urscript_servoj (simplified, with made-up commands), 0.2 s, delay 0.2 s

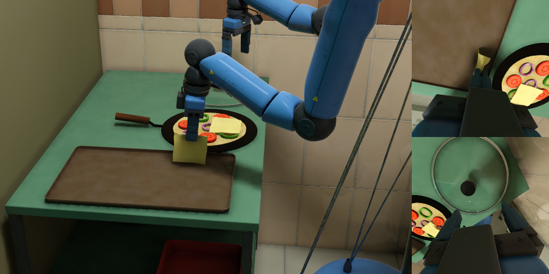R joints 0 37 71 0 -108 0, 639 -215 139, 0 0 -100, 0 -100 0, 94. L joints 4 4 111 -2 -109 29, 464 254 84, 9 5 -100, 57 -82 1, 5. Torso joints 663. Base. Camera -372 1337 786, 52 -72 -46, -81 -59 0
right: servoj([-0.0004, 0.6406, 1.2460, -0.0002, -1.8868, 0.0007])
right: rq_move(0)
left: servoj([0.0761, 0.0690, 1.9316, -0.0433, -1.9096, 0.5121])
left: rq_move(243)
set_torso([0.663])
set_base([0.000, 0.000, 0.0000])

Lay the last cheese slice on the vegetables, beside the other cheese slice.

right: servoj([-0.0003, 0.6401, 1.2470, 0.0000, -1.8869, 0.0005])
left: servoj([-0.0534, 0.2216, 1.8387, -0.0187, -1.9589, 0.5622])
left: rq_move(237)
set_base([0.000, 0.000, -0.0002])
